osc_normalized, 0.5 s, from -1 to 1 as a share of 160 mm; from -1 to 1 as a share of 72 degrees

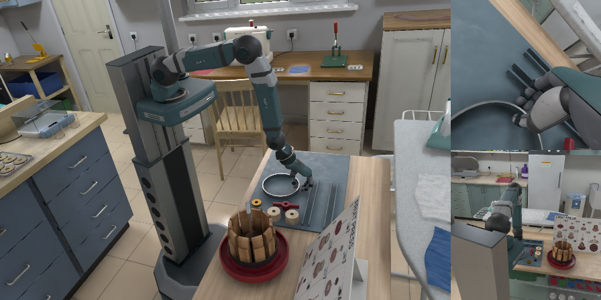R 528 151 805, -14 -5 -99, 95 29 -15, 15, tips 15 32 124, 24 61 125, 7 62 125. Base. Camera 1039 -834 1699, -57 63 -53, 79 59 -14

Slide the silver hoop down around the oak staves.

[0.000, 0.000, 0.000, 0.000, 0.000, 0.000, 1.00, 0.001, 0.050, 0.001, 0.000, -0.063, 0.000, 0.000, -0.054, 0.006, 0.000, 0.000, 0.000]
